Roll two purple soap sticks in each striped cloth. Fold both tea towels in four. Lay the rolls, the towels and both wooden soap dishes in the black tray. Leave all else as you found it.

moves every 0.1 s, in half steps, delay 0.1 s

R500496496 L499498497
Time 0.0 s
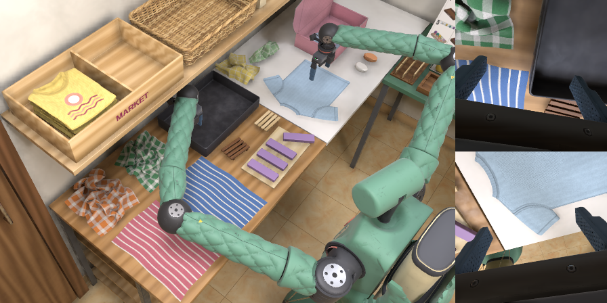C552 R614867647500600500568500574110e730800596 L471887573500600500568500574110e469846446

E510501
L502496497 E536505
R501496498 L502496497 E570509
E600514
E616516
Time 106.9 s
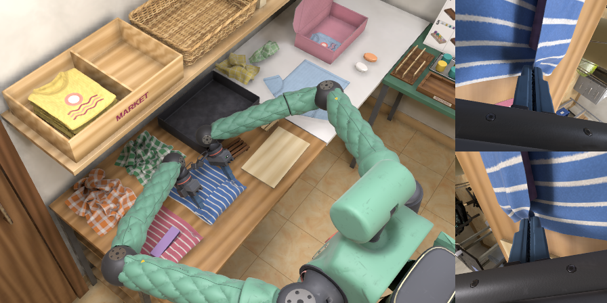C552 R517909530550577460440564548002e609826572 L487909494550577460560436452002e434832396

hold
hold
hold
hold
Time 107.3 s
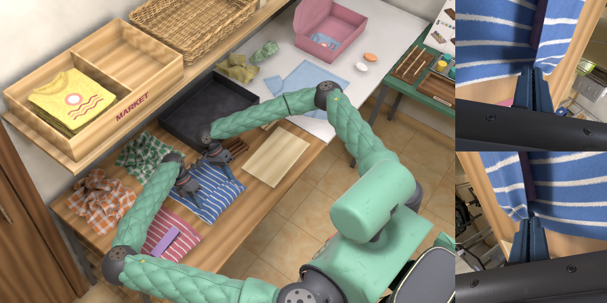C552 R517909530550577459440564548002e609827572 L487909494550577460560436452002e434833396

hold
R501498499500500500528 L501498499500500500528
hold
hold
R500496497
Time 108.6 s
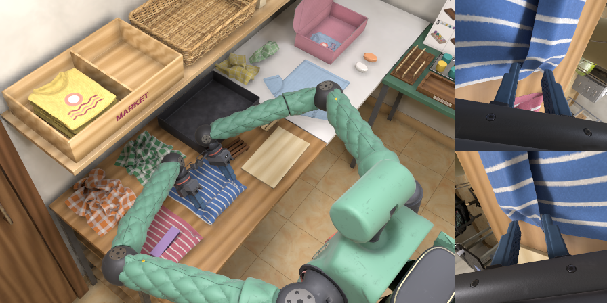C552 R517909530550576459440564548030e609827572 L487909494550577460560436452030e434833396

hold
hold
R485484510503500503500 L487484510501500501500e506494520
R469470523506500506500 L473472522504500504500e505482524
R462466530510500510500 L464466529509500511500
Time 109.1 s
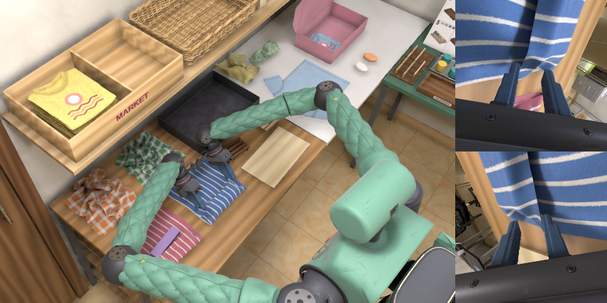C552 R516908530550577460440564548030e608826572 L486908494550577460560436452030e434832396

R464472529514500514500e476482496 L464472526513500518500
R465474527519500521500e484476499 L464474526517498522500
R464476526522500527500 L464476526522498527500
R468486524522500527500 L466486526522500527500
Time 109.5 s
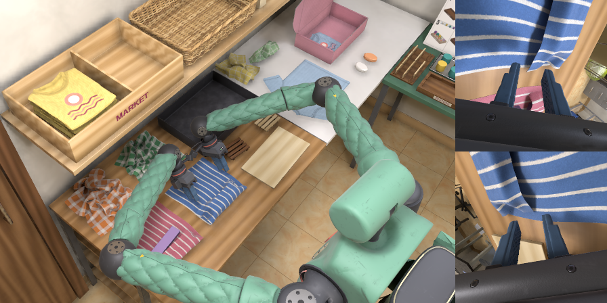C552 R508903537542585467434553554030e607820572 L479903501541585467567447447030e433825398

R464492526523500528505 L466492529523500528505
R458498523523502528500 L468500530522498527500
R456504519522504527500 L468504530522496527500
R454508516523504525500e484500496 L468508530523496528500e502488510
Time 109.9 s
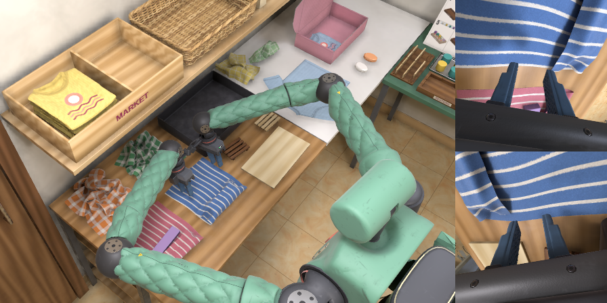C552 R501901542524595481426530560035e609817573 L472901507524595481575469442035e432820396

R455510515523504525505e484500496 L466510529522496527505
R454510516522504524500e480504495 L468512527520496525500
R458514520519502521500 L468514527517496522500
R461526520511502514500 L469524526511496514500
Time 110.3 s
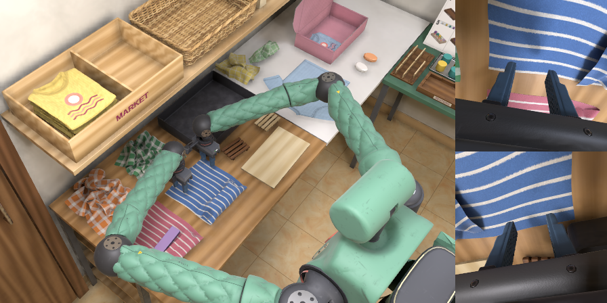C552 R491904546507600495425508565040e608816573 L465904513506600495580492441040e432816396

R466532520 L469532520
R480524512 L479524510
hold
R501496499
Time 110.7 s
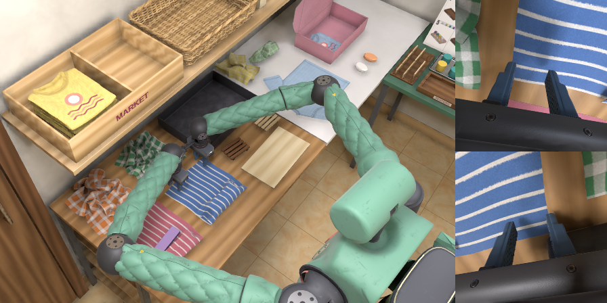C552 R484910550501600500425501566040e604820571 L459910518500600500582500442040e433819398

hold
hold
hold
R500510497 L500512500
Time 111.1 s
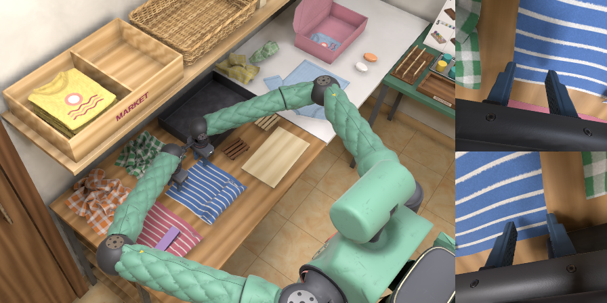C552 R484910551500600500425500566040e605819572 L459909518500600500582500442040e433819398

R500520497 L501522499
R501526499 L503528497
R501522499 L500524497e509518517
R501514496 L500514497
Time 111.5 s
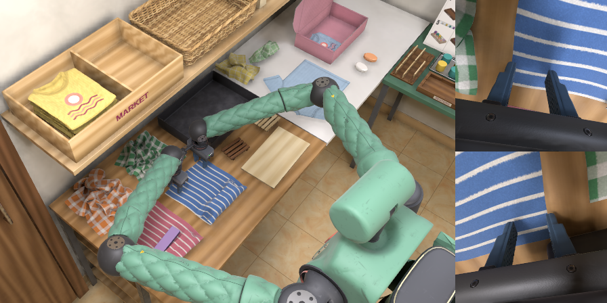C552 R484913551501600500425500566040e604822571 L459914518500600500582500442040e433821399

hold
hold
R501496499
hold
L501498499
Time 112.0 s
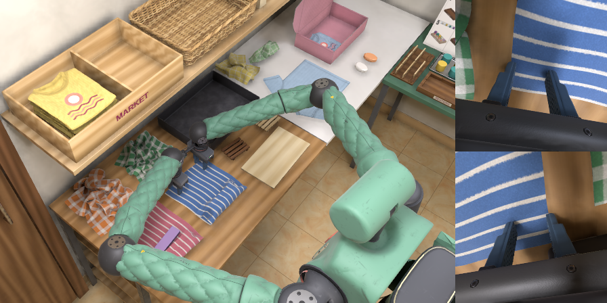C552 R484916550500600500425500566040e604823571 L459916518500600500582500442040e434821399

hold
L501498499
R500496497
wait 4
R501498499 L501498499
R501500499 L501500499
R500504497 L501504499
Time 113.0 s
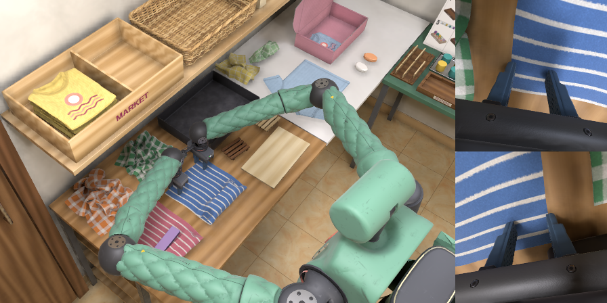C552 R484916551500600500425500566040e604823571 L459916518500600500582500442040e434821399

R500504497 L500504497
R500504497 L500504497
R501502499 L501504496
R503504497500500500494 L503504497500502500494
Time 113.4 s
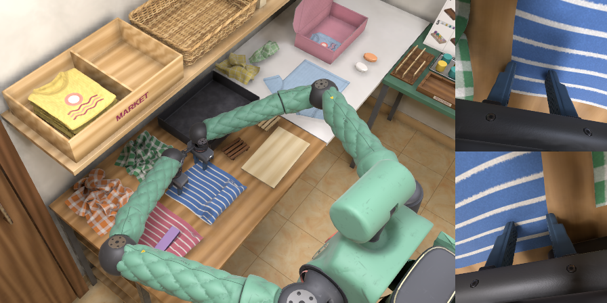C552 R484917550500600500425500566039e604823571 L459917518500600500582500442040e434822399

L503504497
R504504496500500500490 L504504496500500500490
R504504496 L504504493
R506504494500500500492 L504504493499500499492
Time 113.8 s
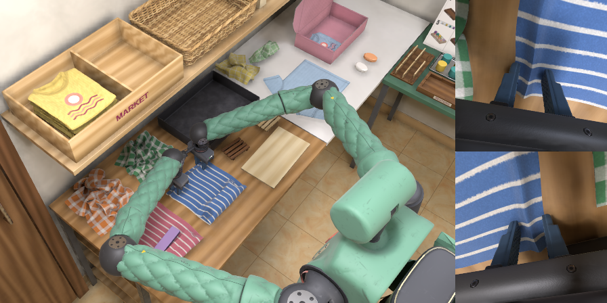C552 R484917550500600500425500566030e604824571 L459917518500600500581501442030e434822400

R506504494 L506504494
R507504496500500500495 L506504494500500500494
hold
R507502496500500500494 L504504493500500500495
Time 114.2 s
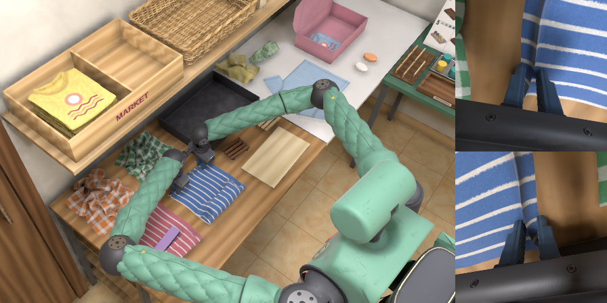C552 R485917550499600500425499566017e605824571 L460917517500600500581500442016e434822399

L504504493
R506504494501500499497 L506504494499500499496
L507504493
R506504494500498500495 L507504493500500500495
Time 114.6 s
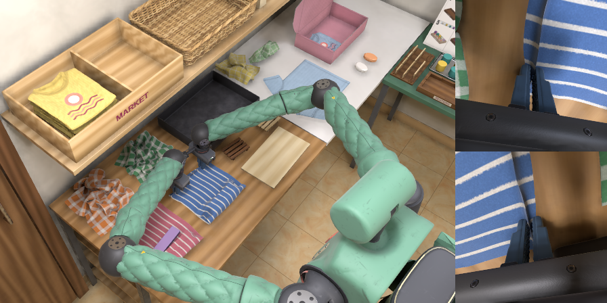C552 R485917549500600501425499566007e605824571 L461917517500600500581500442005e434822399

R507502496
L504504493
hold
R503504497
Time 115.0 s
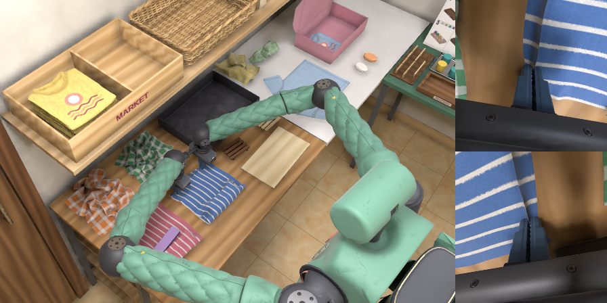C552 R486917549499600500425499566002e606824571 L461917516500600501581501442002e434822399

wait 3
R514478489500498497500 L507478490499504499500
R522452480500494497500 L514452486499508499500
R525430477501496501500 L518428484501508501500
R527424478503498503500 L522424483501504504500e496468496
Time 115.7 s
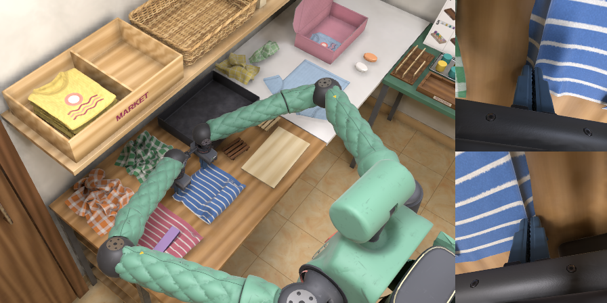C552 R488913547500600500424500565002e608822572 L462913515500600500580500439002e433820397

R527426481503500503500 L524426481501500504500e496466496
R525430483503500503500e514470505 L527432481501500504500e496468496
R528440480504500504500 L528438480504500504500e496472493
R529442478506500506500 L531442477506500506500
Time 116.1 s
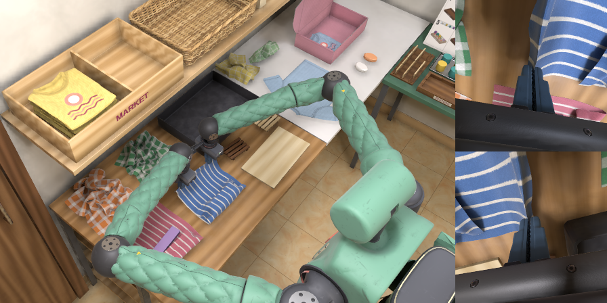C552 R493899544497600502423497564002e614815574 L467899512497600502579503438002e431812394

R538446470507500507500 L538446470506500508500
R543444467506500508500 L545446465507500510500
R548454463506500508500e534482505 L549454461507500510500
R552462461507500510500 L550460460509500508500
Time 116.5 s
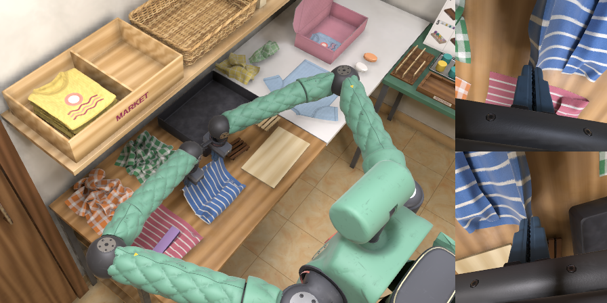C552 R500888539492599507424490564002e622810576 L474888507492599506578510438002e430805390

R550472460510500510500 L550474460507500510500
R553484457510500510500 L552486458507500510500
R553488460510500510500 L553488460509500511500
R556492457509498511500e535502501 L555490458509500511500e501498504
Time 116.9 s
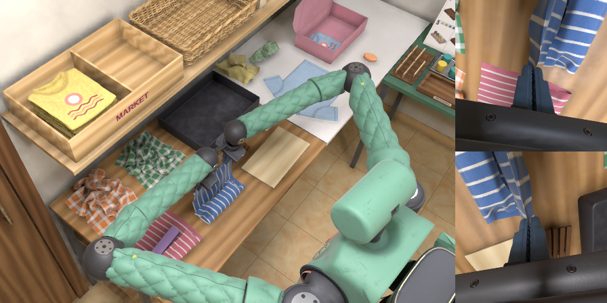C552 R511882531485598513425480563002e632807577 L485882499485598512577520439002e429802387

R555492455509500511500 L556492457510500513500e503498508
R555496455510500513500 L555496455510500513500e502500507
R552506458511500514500 L552506456510500513500e502510510
R550520457511500514500 L550520457511500514500e503518517
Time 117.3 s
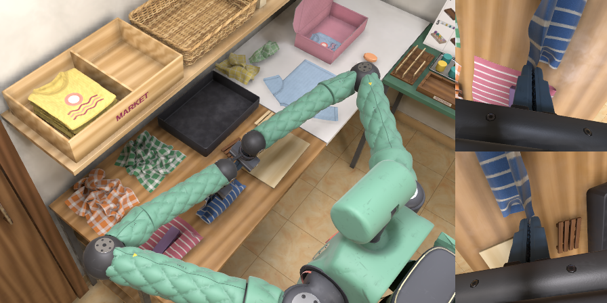C552 R522881523476595519427470561002e640807577 L496881491476595519575530441002e429800388

R545528460511500514500 L546530461511500514500
R542540463513500513500 L543540464513500515500
R541548464514500514500 L541548464512500517500
R535550470513500515500 L536550468512500517500
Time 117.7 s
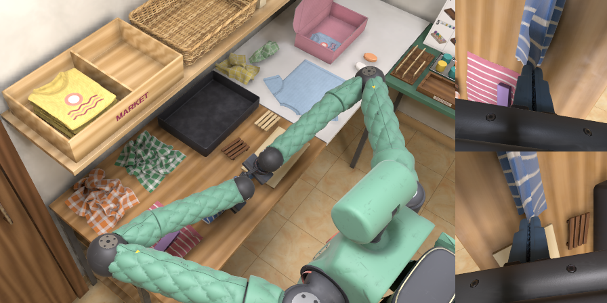C552 R532887515467590527430457558002e646813577 L506887483467590527571543444002e430805392

R528554474513500515500 L528554474513500515500
R522556480513500515500 L521558479513500515500e513548530
R514552486511500514500 L513552487510500513500
R507546493509500511500 L507544493509500511500
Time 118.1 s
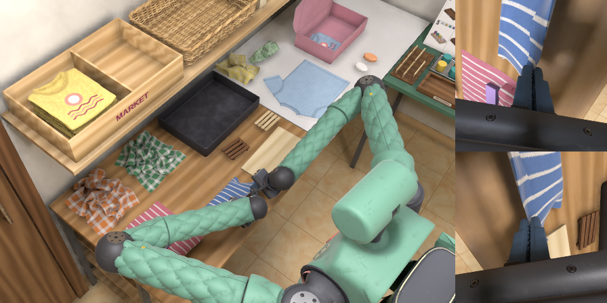C552 R538898510458584535436445554002e648823576 L512898478457584534566555448002e433814399

R501540496509500508500 L501542496506500508500
R499538499507500507500e496524499 L499538499507500507500
R496536501506500506500 L493538502506500506500
R490534504 L492534503504500504500e504520504
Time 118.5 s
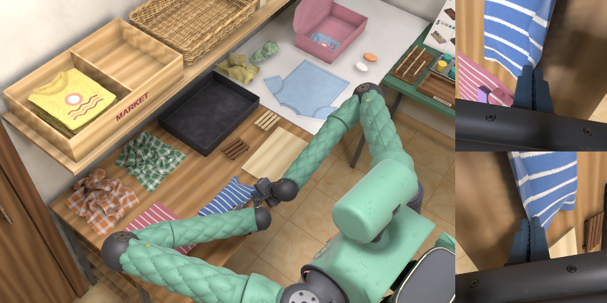C552 R539907509452579539440438550002e648831575 L513907478452579538562562451002e435821402

R493522502501500501500 L492520503
R497506500 L497506500
hold
hold
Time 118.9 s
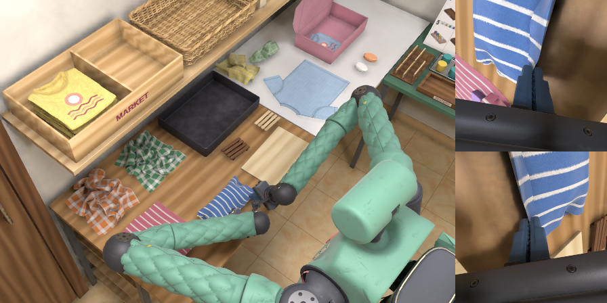C552 R537913510451577540441437550002e647834574 L511913479450577540561563452002e435824403

hold
hold
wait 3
R500496497501500501512 L500494497501500501512
R500494497501498501526 L500494497501500501526
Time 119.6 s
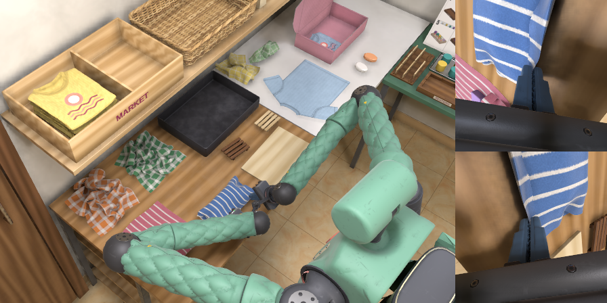C552 R537912510451577540441437550002e647834574 L511912479450577540561563452002e435824403

R500492497 L500492497
L500492497501502501500
R500494497501500501500 L500494497
hold
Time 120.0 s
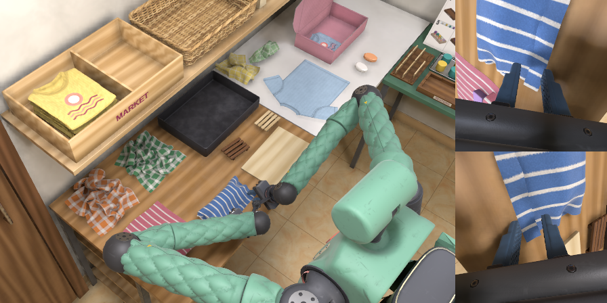C552 R537912510450577540441436549028e647833575 L511911478450577540560564453028e435824403

hold
hold
R510482487496500496500 L511482486497500497500
R521468479493500493505 L522468474494498492500
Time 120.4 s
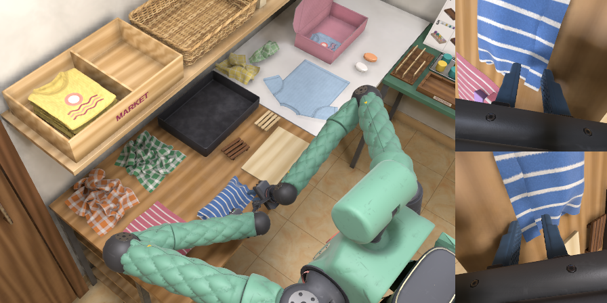C552 R537911510450577540441436549028e648833574 L511911478450577541560564452028e435824403

R520460477491500489500 L518460473493498490500
R507462484490500485513 L503462475493500490507e486470472
R486462495484500479500 L474462466493500490500e472456440
R470462502481500476513 L447466451493500490512e463452403
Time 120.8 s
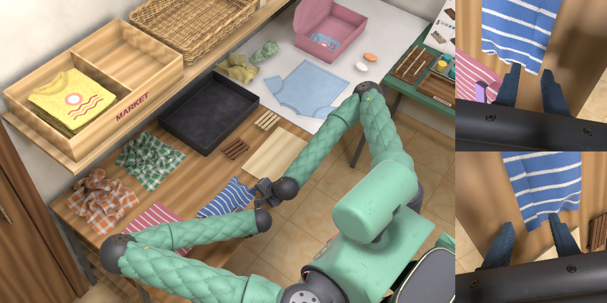C552 R540904507457583535436445553046e648829575 L514904473455582537564558450031e434820399

R458464503480500475500 L424470437493500490500e463454372
R453470502480500475509 L419478429493500490500e467460356
R452480501483500478500 L420486430493500493500e474464360
R455488501484500482509 L424492434493500493500e486472369
